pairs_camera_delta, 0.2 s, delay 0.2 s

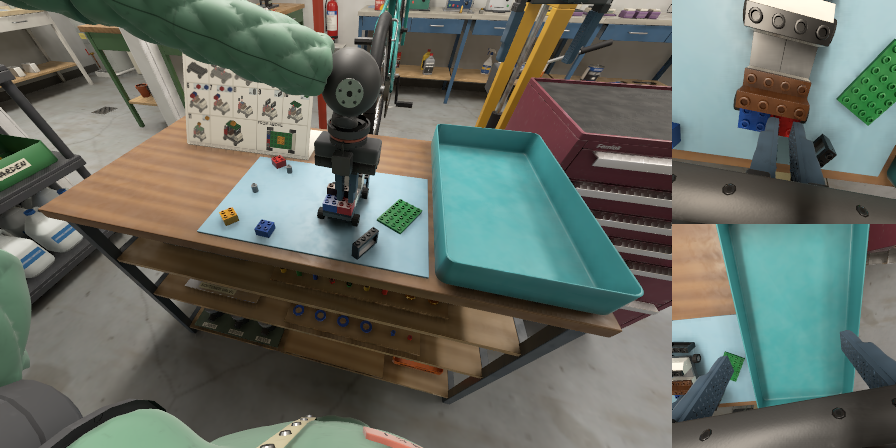R 377 -319 470, 0 69 72, 99 8 -8, 110. L 21 -60 514, 0 69 72, 95 21 -21, 13. Camera 415, 0 -69 -72

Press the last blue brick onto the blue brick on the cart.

R: position x=+0 y=+0 z=-1 | L: position x=-56 y=-1 z=-15 grip=+39
